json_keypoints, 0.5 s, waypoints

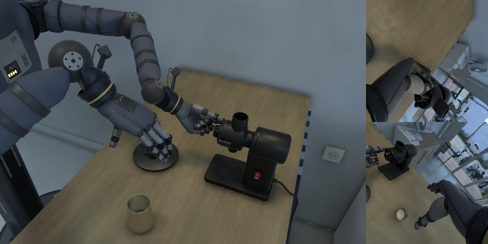R 568 -252 287, 0 0 -100, 100 0 0, 96, tips 15 -12 123, 21 106 124, 4 106 125, -13 107 122, -28 104 102. L 732 22 165, 97 -24 0, -10 -39 92, 0, tips 16 -33 125, 16 -53 126, 6 -44 70, -10 -40 62, -21 -39 56. Base. Camera 730 -697 717, -12 78 -61, 99 16 1
{"right": {"points": [568.3, -251.4, 407.0, 510.3, -251.6, 287.0, 626.3, -251.5, 287.0], "thumb": [14.9, -12.1, 123.1], "index": [21.1, 105.7, 124.2], "middle": [4.0, 106.3, 125.3], "ring": [-12.5, 106.7, 121.6], "little": [-28.1, 104.4, 102.2]}, "left": {"points": [615.9, 51.5, 165.0, 731.2, 18.3, 174.5, 733.3, 26.3, 156.0], "thumb": [16.5, -33.2, 125.3], "index": [16.3, -53.3, 126.1], "middle": [6.4, -43.7, 70.1], "ring": [-9.7, -40.1, 61.8], "little": [-20.6, -39.3, 55.7]}, "base": [0.0, 0.0, 0.000]}

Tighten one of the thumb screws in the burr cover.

{"right": {"points": [568.2, -252.3, 406.9, 510.2, -252.3, 286.9, 626.2, -252.2, 286.9]}, "left": {"points": [616.2, 49.0, 164.8, 730.4, 11.4, 169.8, 734.6, 27.8, 159.2], "thumb": [16.2, -49.6, 120.4], "index": [18.1, -43.2, 120.8], "middle": [6.4, -43.8, 65.3], "ring": [-9.7, -41.0, 57.3], "little": [-21.0, -40.4, 52.5]}, "base": [-0.2, 0.0, 0.000]}
